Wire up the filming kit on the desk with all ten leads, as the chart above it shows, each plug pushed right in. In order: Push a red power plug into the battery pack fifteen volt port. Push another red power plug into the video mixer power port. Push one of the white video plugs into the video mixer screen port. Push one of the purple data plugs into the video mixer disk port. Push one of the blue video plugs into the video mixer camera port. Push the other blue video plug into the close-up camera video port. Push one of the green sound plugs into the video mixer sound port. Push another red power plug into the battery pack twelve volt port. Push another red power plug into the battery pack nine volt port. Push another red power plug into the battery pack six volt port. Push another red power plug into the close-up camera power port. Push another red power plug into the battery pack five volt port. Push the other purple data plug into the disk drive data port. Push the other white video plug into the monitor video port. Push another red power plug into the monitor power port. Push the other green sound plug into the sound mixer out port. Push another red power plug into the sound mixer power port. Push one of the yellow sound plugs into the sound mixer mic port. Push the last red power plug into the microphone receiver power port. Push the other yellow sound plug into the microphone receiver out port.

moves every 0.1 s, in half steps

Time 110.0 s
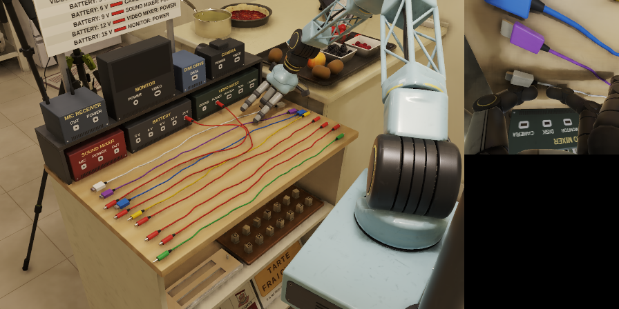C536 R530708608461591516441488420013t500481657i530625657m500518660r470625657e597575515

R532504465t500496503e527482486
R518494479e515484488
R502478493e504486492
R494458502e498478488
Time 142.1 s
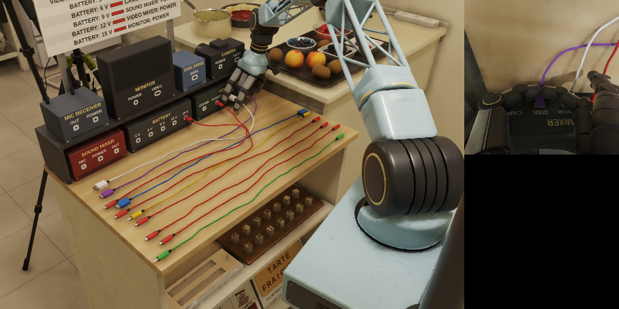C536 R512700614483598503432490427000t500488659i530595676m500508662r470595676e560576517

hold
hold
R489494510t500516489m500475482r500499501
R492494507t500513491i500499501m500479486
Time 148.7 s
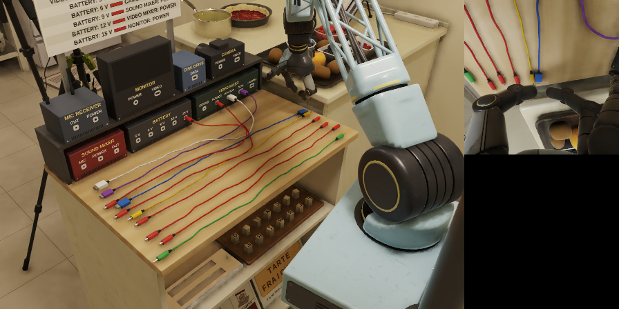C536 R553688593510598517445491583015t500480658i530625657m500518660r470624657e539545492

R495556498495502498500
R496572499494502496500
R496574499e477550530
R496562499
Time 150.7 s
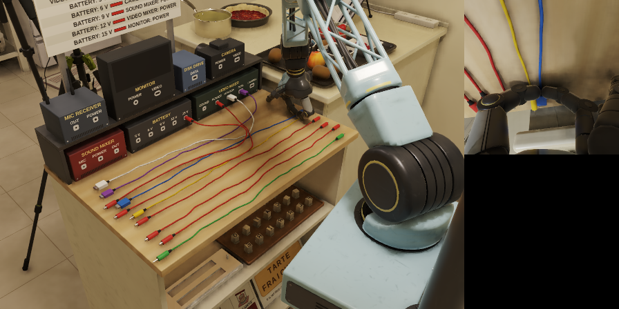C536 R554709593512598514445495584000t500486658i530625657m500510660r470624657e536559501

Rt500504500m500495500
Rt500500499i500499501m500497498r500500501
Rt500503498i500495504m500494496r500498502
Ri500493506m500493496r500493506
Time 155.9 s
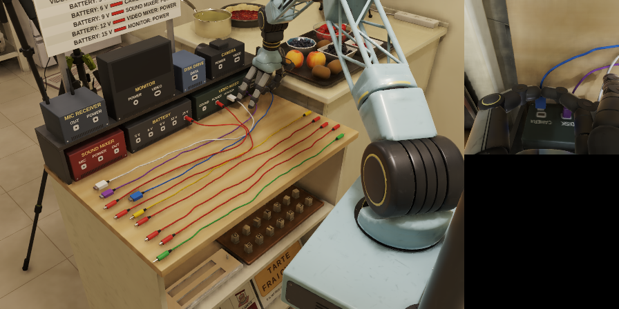C536 R530698618498600509427505432000t500487658i530617664m500508661r470616663e557571514

R496504501
hold
hold
hold
R499496498
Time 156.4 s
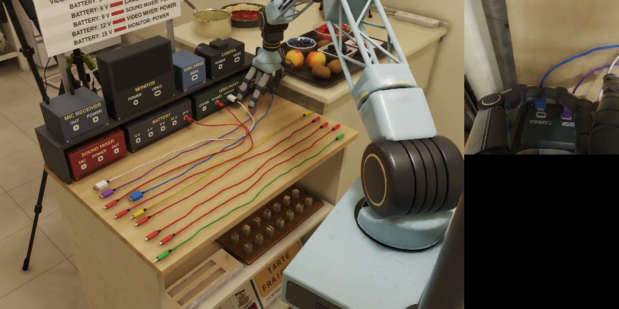C536 R530698618498600509427505432000t500487658i530617664m500508661r470616663e558571515

R502490495
hold
hold
hold
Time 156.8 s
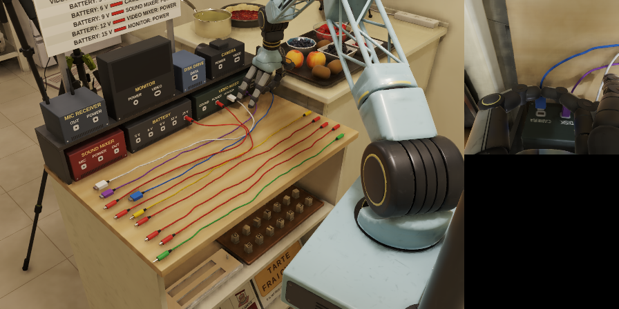C536 R530697617498600510427506432000t500487658i530617664m500508661r470616664e557570514

R503498501
hold
Ri500499500
Ri500499501r500500501
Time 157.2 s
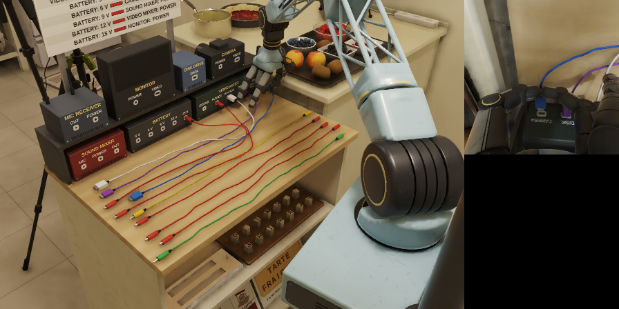C536 R530697617499600510426506433000t500487658i530616664m500508661r470616663e558570514

hold
Ri500499501r500498501
R499500498r500499500
R499500498500498500500r500499500
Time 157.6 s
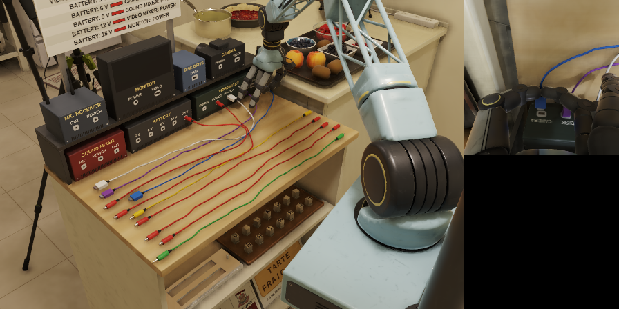C536 R530697617499600510426506433000t500487658i530615665m500508661r470615665e558570514

Ri500499501r500499501
Ri500498501
Rr500498502
Ri500498501r500497502
Ri500498502r500497502
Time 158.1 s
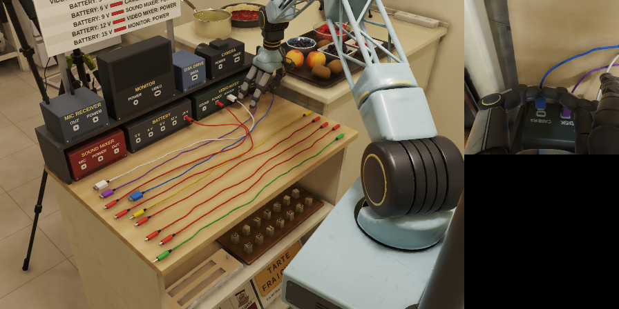C536 R530697617498600510427506432000t500487658i530612666m500508661r470612667e558570514

Ri500497502r500497502
Rr500497502
hold
Ri500498501r500498501
Rr500498501
Ri500498501
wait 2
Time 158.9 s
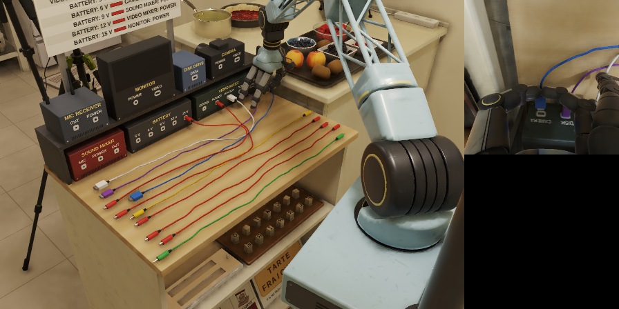C536 R530697617498600510427506432000t500487658i530608669m500508661r470608670e558570514

Ri500501500
Ri500502499r500502499
Ri500503498r500503498
Rr500503498
Ri500503498
Rr500502499
R498500501
hold
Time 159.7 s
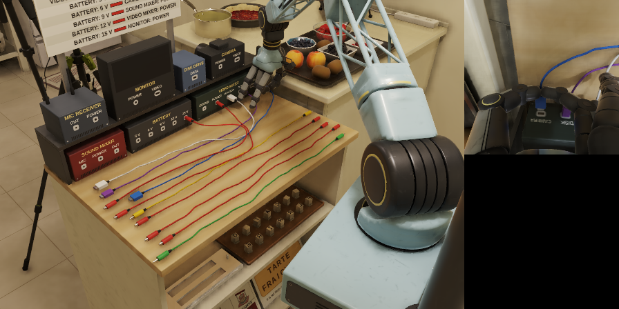C536 R530697617498600510427506432000t500487658i530612667m500508661r470612667e558570514

hold
R498502501
hold
R499504503
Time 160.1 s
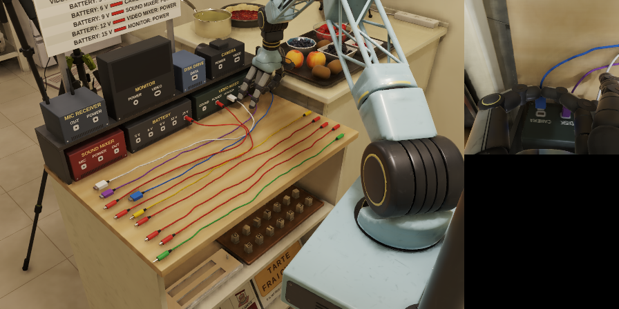C536 R530697617498600510427506432000t500487658i530612667m500508661r470612667e557570514

R499502503
R498504501
R498504501
hold
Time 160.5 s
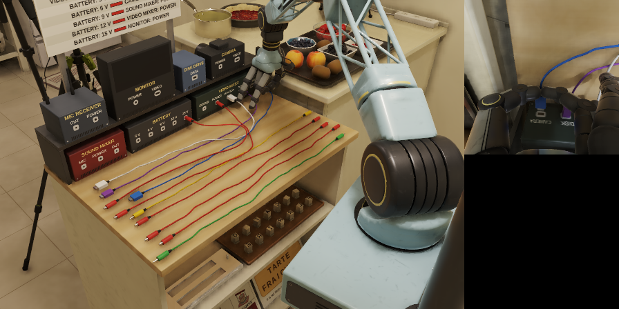C536 R530698618498600510427505432000t500487658i530612667m500508661r470612667e558571514

R498502501
hold
hold
R501490502
R505474502r500499501
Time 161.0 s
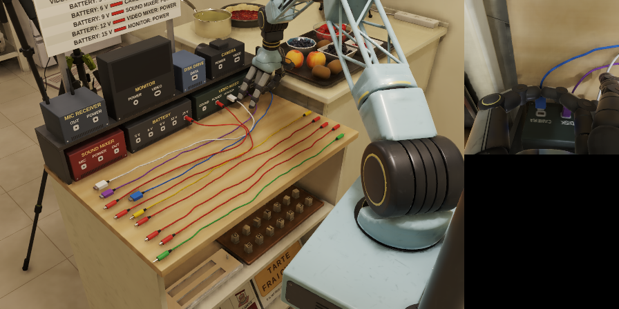C536 R530698618498600509427505432000t500487658i530612667m500508661r470612667e558571515

R511452507i500499501r500498501
R516436509i500498501
R519422510i500497502
R519418510r500498501
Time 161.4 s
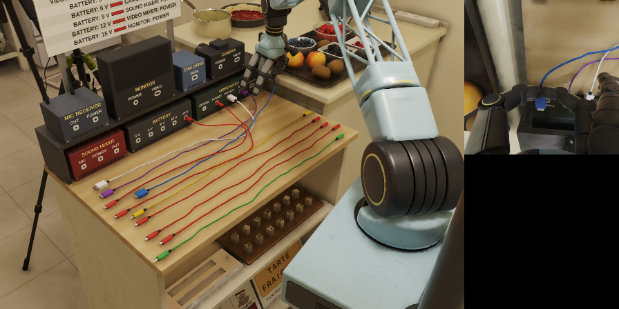C536 R533684620498599510427506432000t500487658i530609668m500508661r470610668e559566512

R519428510i500498501
R514448508i500498501r500498501
R508480504r500498501
R497506499
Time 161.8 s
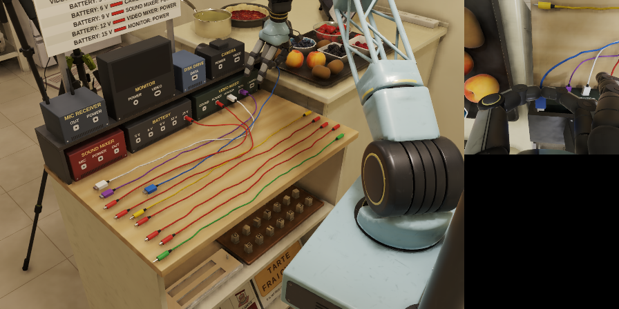C536 R535675621498599510427506432000t500487658i530607670m500508661r470608669e562562510

R490534495i500499501r500499501e485512505
R485550493
R484558491
R488560491
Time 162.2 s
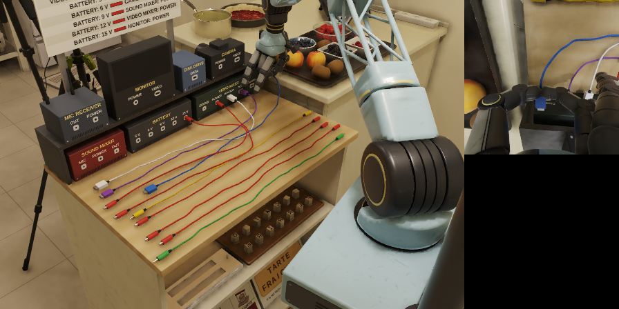C536 R532685620499600510427505432000t500487658i530607670m500508661r470607670e559565512

R488554491
R489546493
R492534495
R494526496
